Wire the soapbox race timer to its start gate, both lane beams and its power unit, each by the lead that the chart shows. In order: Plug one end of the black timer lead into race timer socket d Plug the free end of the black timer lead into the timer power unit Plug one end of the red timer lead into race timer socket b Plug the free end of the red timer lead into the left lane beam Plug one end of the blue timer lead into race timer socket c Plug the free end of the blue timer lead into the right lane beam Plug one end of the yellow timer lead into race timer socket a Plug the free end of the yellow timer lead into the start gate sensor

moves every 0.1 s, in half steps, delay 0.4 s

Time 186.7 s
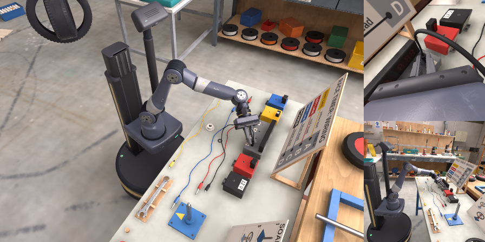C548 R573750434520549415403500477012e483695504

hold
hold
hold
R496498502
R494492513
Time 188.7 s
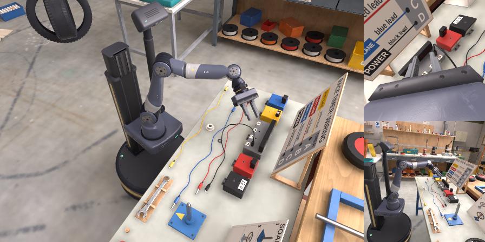C548 R572724450537558427410503457030e468688510

R446496448501464540500
R446498448501464540500
R445500447501462540500
R445500447502462538500
R446504448502464538500
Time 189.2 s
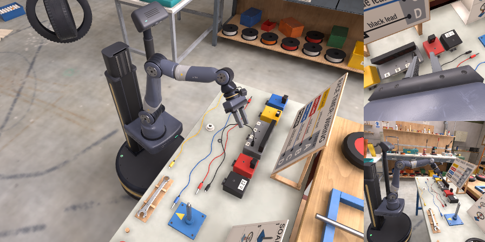C548 R558721436536574443435476428030e461686506

R445508447503462541500
R448512449501462540500
R448514449501464540500
R450518450501464540500
R451524448502462538500
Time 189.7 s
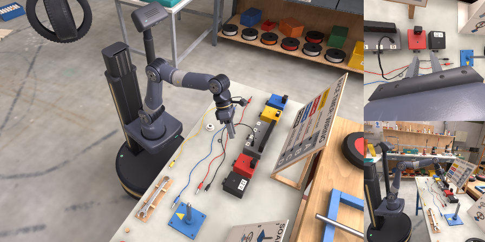C548 R544721421525586455476461411030e463688498

R452530450502462538500
R456534452501464540500
R459540454501464540500
R462544456501464540500
R466550462501462540500
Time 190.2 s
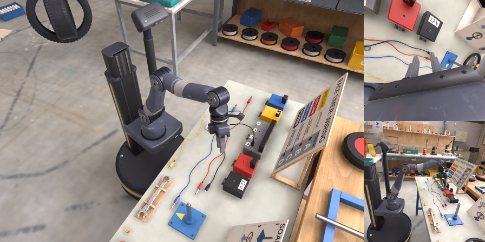C548 R530726407506593463524462411030e469693487

R469554464501462540500
R476556468502464538500
R480556476501470533500
R486548485501480520500
R493534493500490510500
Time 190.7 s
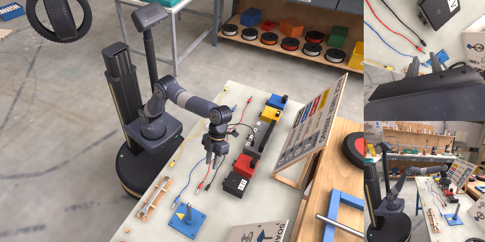C548 R520737395485592463564481426030e473698479

R497518498
R498508499
hold
hold
hold
